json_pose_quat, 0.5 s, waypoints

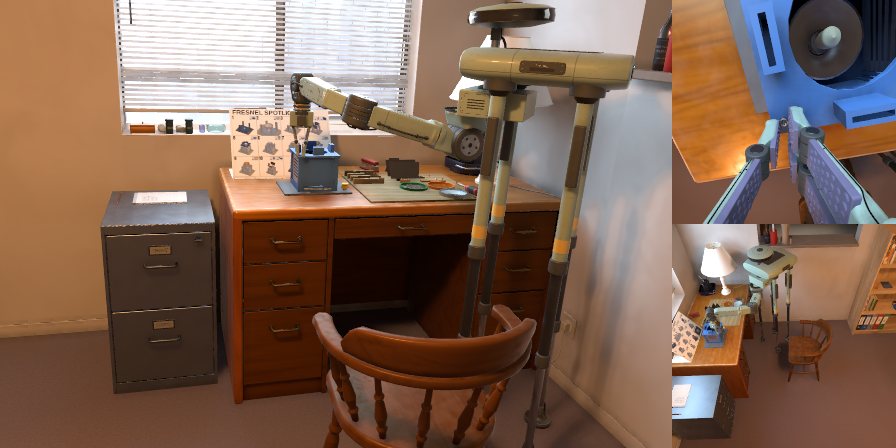R 804 38 164, 0 0 -100, -87 -49 0, 8. Base. Camera -251 1900 576, 41 -86 -31, -89 -45 5
{"arm": {"position": [0.804, 0.038, 0.164], "rotation": [0.000, 0.864, -0.503, 0.000], "gripper": 0.008}, "base": [0.000, 0.000, 0.000]}

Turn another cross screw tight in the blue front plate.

{"arm": {"position": [0.811, 0.037, 0.164], "rotation": [-0.001, 0.459, -0.888, -0.001], "gripper": 0.000}}
